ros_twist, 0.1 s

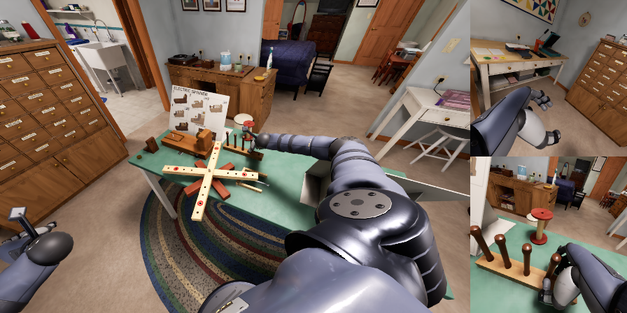R 610 -518 52, 37 19 -91, 47 -88 1, 15, tips 18 26 106, 17 68 108, 6 44 74, -10 40 66, -21 39 60. L 617 339 159, 82 0 -57, 0 -100 0, 49, tips 15 -15 124, 24 -78 126, 6 -78 125, -10 -40 66, -21 -39 59. Base. Head -36 45. Camera 116 -48 662, 57 -41 -71, -59 -81 0

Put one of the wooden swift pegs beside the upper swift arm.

right_twist: {linear: {x: 0.000, y: 0.000, z: 0.000}, angular: {x: 0.00, y: 0.00, z: 0.00}}
right_gripper: {position: 0.009}
right_thumb: {thumb_x: 0.000, thumb_y: 0.025, thumb_z: 0.000}
right_index: {index_x: 0.000, index_y: -0.025, index_z: 0.000}
right_middle: {middle_x: 0.000, middle_y: 0.000, middle_z: 0.000}
right_ring: {ring_x: 0.000, ring_y: 0.000, ring_z: 0.000}
right_little: {little_x: 0.000, little_y: 0.000, little_z: 0.000}
left_twist: {linear: {x: 0.000, y: 0.000, z: 0.000}, angular: {x: 0.00, y: 0.00, z: 0.00}}
left_gripper: {position: 0.048}
left_thumb: {thumb_x: 0.000, thumb_y: 0.000, thumb_z: 0.000}
left_index: {index_x: 0.000, index_y: 0.000, index_z: 0.000}
left_middle: {middle_x: 0.000, middle_y: 0.000, middle_z: 0.000}
left_ring: {ring_x: 0.000, ring_y: 0.000, ring_z: 0.000}
left_little: {little_x: 0.000, little_y: 0.000, little_z: 0.000}
cmd_vel: {linear: {x: 0.000, y: 0.000}, angular: {z: 0.00}}
head: {pan: 0.00, tilt: 0.00}
